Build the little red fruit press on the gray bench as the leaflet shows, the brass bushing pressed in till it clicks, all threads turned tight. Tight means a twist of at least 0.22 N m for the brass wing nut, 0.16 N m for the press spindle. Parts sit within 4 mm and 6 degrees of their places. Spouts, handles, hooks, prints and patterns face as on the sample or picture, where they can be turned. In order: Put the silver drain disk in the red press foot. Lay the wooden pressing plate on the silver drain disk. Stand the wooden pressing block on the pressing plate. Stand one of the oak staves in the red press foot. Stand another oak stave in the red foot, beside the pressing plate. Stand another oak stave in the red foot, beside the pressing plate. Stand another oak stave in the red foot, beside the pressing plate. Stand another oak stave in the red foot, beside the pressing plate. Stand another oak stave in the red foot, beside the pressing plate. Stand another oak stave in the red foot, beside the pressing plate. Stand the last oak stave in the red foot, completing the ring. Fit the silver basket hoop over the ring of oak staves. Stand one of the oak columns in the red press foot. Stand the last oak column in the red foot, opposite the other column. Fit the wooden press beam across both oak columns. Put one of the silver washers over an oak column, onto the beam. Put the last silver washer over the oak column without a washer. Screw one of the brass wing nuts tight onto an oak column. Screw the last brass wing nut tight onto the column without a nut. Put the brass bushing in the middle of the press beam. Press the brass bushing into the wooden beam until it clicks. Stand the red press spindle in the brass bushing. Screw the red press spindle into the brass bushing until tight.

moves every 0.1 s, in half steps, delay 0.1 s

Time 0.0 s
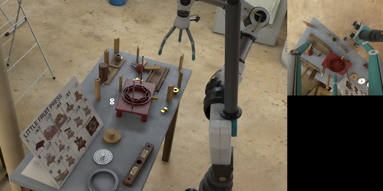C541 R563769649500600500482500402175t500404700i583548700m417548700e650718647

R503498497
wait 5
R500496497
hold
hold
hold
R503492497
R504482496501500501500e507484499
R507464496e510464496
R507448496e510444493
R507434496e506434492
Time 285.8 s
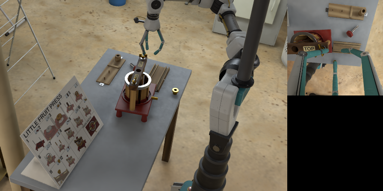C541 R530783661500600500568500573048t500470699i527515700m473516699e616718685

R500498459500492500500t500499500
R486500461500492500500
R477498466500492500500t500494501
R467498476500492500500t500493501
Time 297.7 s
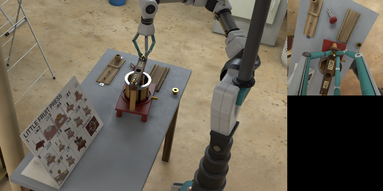C541 R522784653500600500580500440016t500482698i510503698m498514697e605712680

R494496497501596501500i492499498m495486500e503492497
R494496497501584501500i491498498m497488499
R494496500501572501500
R496496501499560501500
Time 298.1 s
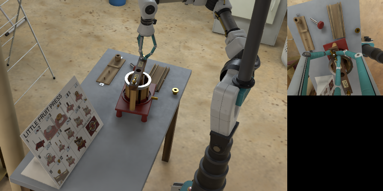C541 R521784652500600501536501407017t500481698i511503699m503515696e605710680

R499496501499546501500
R500496503499534501500
R500496503500526500500
R500496503500522500500
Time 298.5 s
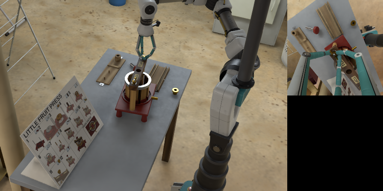C541 R521784652499600500517501401019t500481698i511503699m505515695e606710680

R501496501500520500500
R503496503500518500500
R503496503500516500500
R501498499500498500500
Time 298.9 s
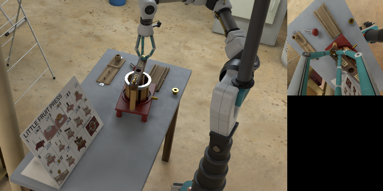C541 R521784652499600501508501400019t500481698i512503699m506515695e606710680

hold
hold
hold
hold
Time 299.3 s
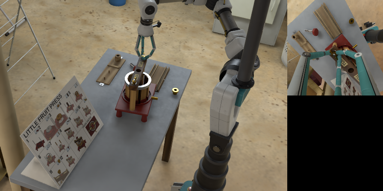C541 R521784652499600501511501401018t500480699i511503699m505515695e606710680

R503496503500460500500t500506499m493491501
R504496507501418499500t500504499i494500498m490493502
R502494509501388499500t500500501i502505500m484497503
R500494506501384499500t500496501i509506501m482500503e500516506
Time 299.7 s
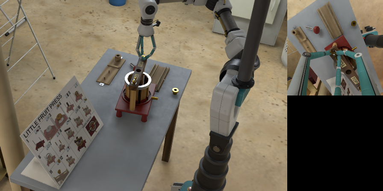C541 R521784652499600501537501407016t500482698i509505698m499515697e606712681

R497494503500406500500i511505501m484498502
R497490497500434500500m487499502
R499476496500464500500i502502500m488497501
R500460494t500498500i502501500m487496501
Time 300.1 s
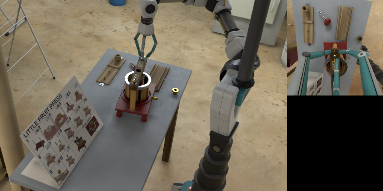C541 R521783653499600500578501437032t500478699i520511699m484515699e606713681

R503442494t500492500i506504500m484498500
R509434495t500491500i507504500m488501499
R523444495t500494500i506503500m498504500
R540464496m504503500e537486504
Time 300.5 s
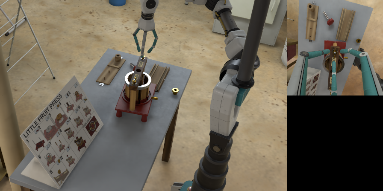C541 R522775653499600500580501441051t500469700i526515700m466514699e607710680

R565498497m506501500e560502515
R588528498500502500500e580522525
R606560497500504500500m502500500
R616586496500506500500
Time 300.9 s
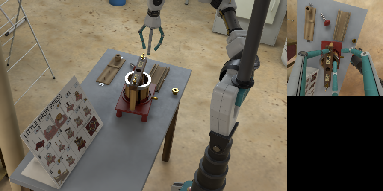C541 R532775653499600501580501440050t500469700i527516700m472516699e619712683

R618604498
R613616496500506497500
R605622496500506497500
R598628494499506499500e594570508
